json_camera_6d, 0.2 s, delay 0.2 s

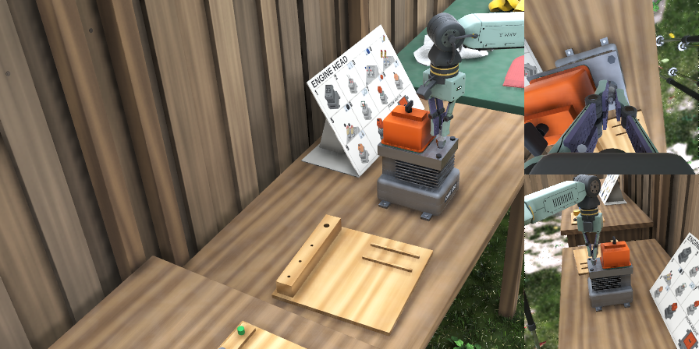R 433 -113 1636, 11 82 56, 63 37 -68, 8. Base. Camera 1088, -11 -82 -56
{"arm": {"position": [0.433, -0.113, 1.636], "rotation": [0.766, -0.431, 0.478, 0.633, 0.374, -0.678], "gripper": 0.008}, "base": [0.000, 0.000, 0.000]}

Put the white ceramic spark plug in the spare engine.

{"arm": {"position": [0.432, -0.112, 1.636], "rotation": [0.971, 0.028, -0.239, -0.212, 0.568, -0.795], "gripper": 0.000}, "base": [0.000, 0.000, 0.000]}
